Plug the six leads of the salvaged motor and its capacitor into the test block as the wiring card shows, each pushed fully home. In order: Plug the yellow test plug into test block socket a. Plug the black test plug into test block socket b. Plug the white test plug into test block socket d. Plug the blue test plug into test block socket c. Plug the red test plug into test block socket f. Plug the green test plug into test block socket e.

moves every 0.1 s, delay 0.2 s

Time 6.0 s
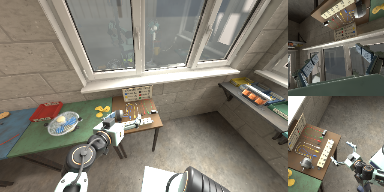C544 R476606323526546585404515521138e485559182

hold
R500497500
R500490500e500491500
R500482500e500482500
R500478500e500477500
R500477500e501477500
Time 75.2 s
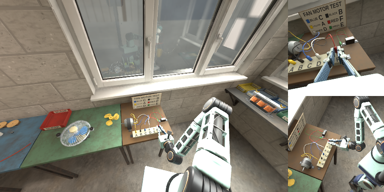C544 R529691352481542588597498522012e587593324

R501504500
R500504500499499499500
hold
R500503500500500500500
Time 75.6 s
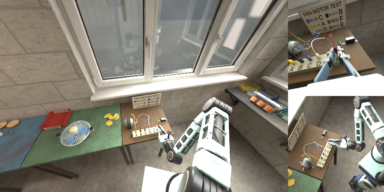C544 R529691352480542588597498523012e587593324

hold
hold
R501503500
R500503500
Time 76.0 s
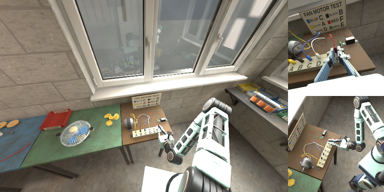C544 R529691352480542589597498523012e587593324

R499504500
R499503501
R500503502
hold
R501503501
R502503500
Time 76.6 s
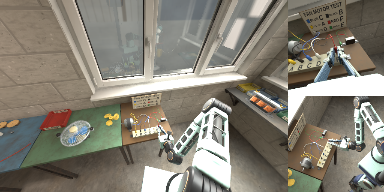C544 R529691352480542589597498523012e587593324

hold
R502504499
hold
R501504498
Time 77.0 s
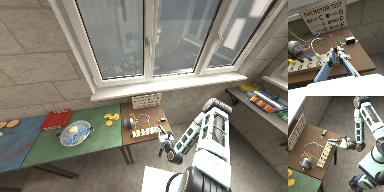C544 R529691352479542589597498523012e587593324

R501504497
hold
R500503499
R500503500
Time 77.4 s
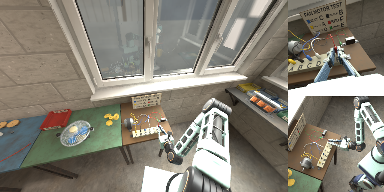C544 R529691352480541589597498523012e587594324

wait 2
R500504500
hold
R500505500500500500500
hold
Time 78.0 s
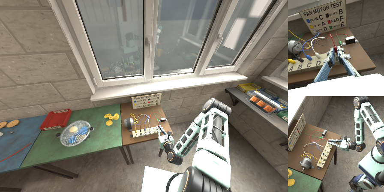C544 R529692352480542589597498523012e587594324

R501504500
R500503500500500500500
hold
R500503500
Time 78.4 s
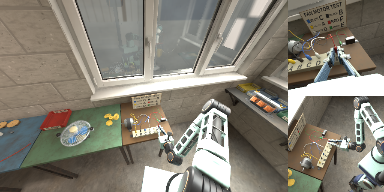C544 R529692352480540589597498523012e587595324

R500500500500500500500
hold
hold
hold
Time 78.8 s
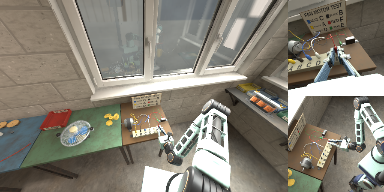C544 R529692352480539590597498523012e587596324

hold
R500502500498500499500
R500504500496501498500
R500507500496501498500
R501509499497500499500
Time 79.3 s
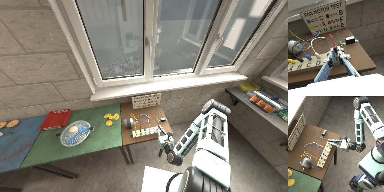C544 R529692352480540589597498523012e587595324

R501511499
R501513499496500500500
R501514499495500499500
R501514499
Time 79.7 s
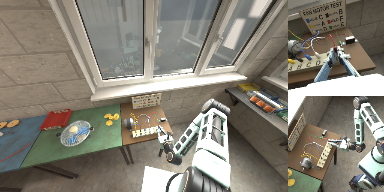C544 R529692352481541589597497522012e586595325

hold
hold
hold
R501505500498500500500
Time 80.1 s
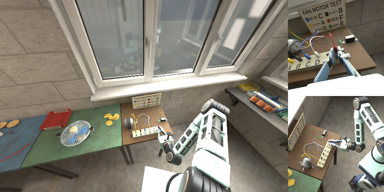C544 R529694352481542589597497522012e586596325

R501501500499500500510
R500500500499500500507
R500499500
hold
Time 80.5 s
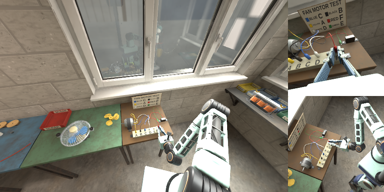C544 R529694351481542589597497522016e587596324

R500498500
R500490503500500501500
R500481505499500502500
R500480504
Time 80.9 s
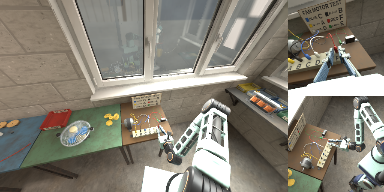C544 R529693352480542588597498522019e587595324

R499484501500500501500
R500492500
hold
hold
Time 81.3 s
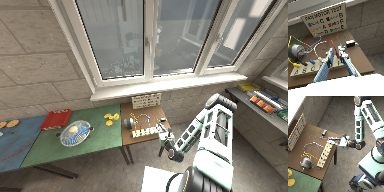C544 R529685353480543588597500522019e587586323

R500500501500500500488
hold
R500500500
hold
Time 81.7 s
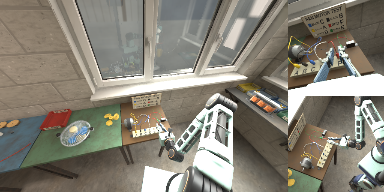C544 R529685353480543588597500522014e588586323

hold
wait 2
R500503500
R500505500
R500505500
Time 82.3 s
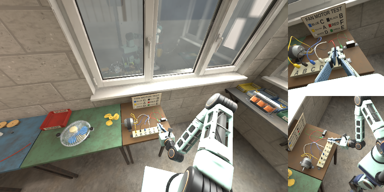C544 R529685353480542588597500522004e588585323

R500505500
R500506500
R500508500498500499500
R501510500497500499500
